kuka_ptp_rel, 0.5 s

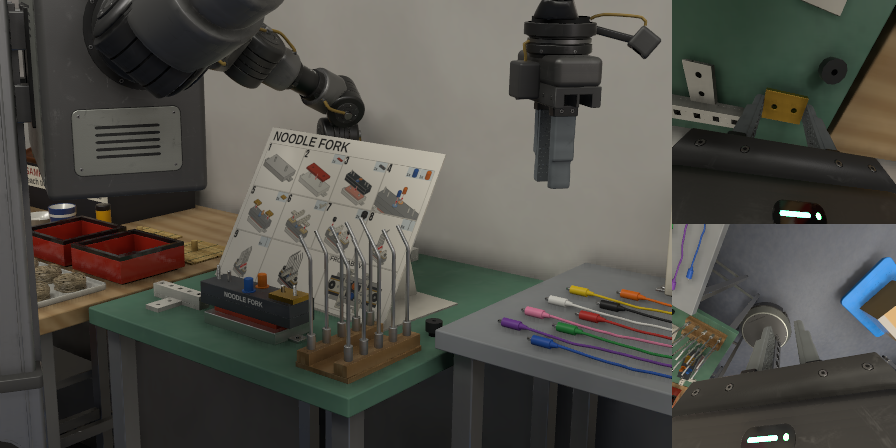R joints 138 53 -130 117 -78 24 -23, 441 -400 351, -1 0 -100, -17 -99 0, 28. L joints 78 42 -123 36 -56 26 124, 562 593 29, 0 0 -100, -49 87 0, 51. Torso joints 827. Base. Camera -102 -1278 549, 32 92 -24, 94 -33 0

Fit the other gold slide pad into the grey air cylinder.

R: PTP_REL {A1 0.23, A2 -0.10, A3 0.03, A4 -0.19, A5 -0.19, A6 0.30, A7 -0.17}
L: PTP_REL {A1 15.89, A2 5.86, A3 -2.51, A4 21.21, A5 -7.16, A6 -6.21, A7 -11.54}
L: GRIP(40.7)
SET_torso({t1 -2.3})
